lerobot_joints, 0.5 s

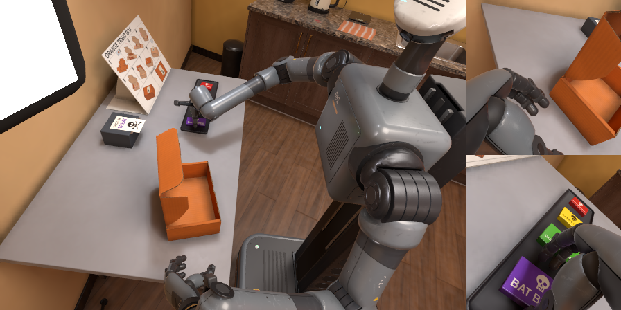R joints 27 58 -51 96 29 -94 127, 540 -401 23, 2 0 -100, 10 -99 0, 64, tips 17 7 124, 27 87 125, 6 87 125, -16 87 121. L joints -5 21 21 117 73 -99 20, 427 279 127, -33 -74 -59, -94 18 29, 60, tips 17 -8 124, 27 -85 125, 6 -85 124, -16 -85 121. Torso joints 713. Base. Camera 400 525 804, -4 -69 -73, -99 -7 12
{"right_j1.pos": 26.7, "right_j2.pos": 58.1, "right_j3.pos": -50.8, "right_j4.pos": 96.5, "right_j5.pos": 28.6, "right_j6.pos": -94.3, "right_j7.pos": 126.6, "right_grip.pos": 66, "right_thumb_x.pos": 17.3, "right_thumb_y.pos": 6.6, "right_thumb_z.pos": 123.6, "right_index_x.pos": 27.2, "right_index_y.pos": 87.0, "right_index_z.pos": 124.7, "right_middle_x.pos": 5.6, "right_middle_y.pos": 86.8, "right_middle_z.pos": 124.5, "right_ring_x.pos": -16.2, "right_ring_y.pos": 86.9, "right_ring_z.pos": 120.9, "left_j1.pos": -5.3, "left_j2.pos": 20.9, "left_j3.pos": 21.3, "left_j4.pos": 116.9, "left_j5.pos": 72.9, "left_j6.pos": -98.5, "left_j7.pos": 19.7, "left_grip.pos": 63, "left_thumb_x.pos": 16.9, "left_thumb_y.pos": -8.3, "left_thumb_z.pos": 123.5, "left_index_x.pos": 27.0, "left_index_y.pos": -85.0, "left_index_z.pos": 124.9, "left_middle_x.pos": 5.6, "left_middle_y.pos": -85.3, "left_middle_z.pos": 124.4, "left_ring_x.pos": -16.0, "left_ring_y.pos": -84.9, "left_ring_z.pos": 121.2, "t1.pos": 712.5, "forward.pos": 0.0, "left.pos": 0.0, "turn_left.pos": 0.0}

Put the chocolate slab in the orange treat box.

{"right_j1.pos": 26.8, "right_j2.pos": 57.7, "right_j3.pos": -51.5, "right_j4.pos": 95.7, "right_j5.pos": 28.2, "right_j6.pos": -93.7, "right_j7.pos": 127.1, "right_grip.pos": 63, "right_thumb_x.pos": 17.3, "right_thumb_y.pos": 8.6, "right_thumb_z.pos": 123.6, "right_index_x.pos": 27.2, "right_index_y.pos": 84.0, "right_index_z.pos": 124.7, "right_middle_x.pos": 5.6, "right_middle_y.pos": 83.7, "right_middle_z.pos": 125.1, "right_ring_x.pos": -16.2, "right_ring_y.pos": 83.9, "right_ring_z.pos": 120.9, "left_j1.pos": -5.3, "left_j2.pos": 20.9, "left_j3.pos": 21.2, "left_j4.pos": 116.9, "left_j5.pos": 72.8, "left_j6.pos": -98.5, "left_j7.pos": 19.7, "left_grip.pos": 63, "left_thumb_x.pos": 17.0, "left_thumb_y.pos": -8.4, "left_thumb_z.pos": 123.5, "left_index_x.pos": 27.4, "left_index_y.pos": -85.3, "left_index_z.pos": 125.0, "left_middle_x.pos": 5.6, "left_middle_y.pos": -85.3, "left_middle_z.pos": 124.3, "left_ring_x.pos": -16.3, "left_ring_y.pos": -85.0, "left_ring_z.pos": 121.4, "t1.pos": 712.5, "forward.pos": 0.1, "left.pos": 0.0, "turn_left.pos": 0.0}
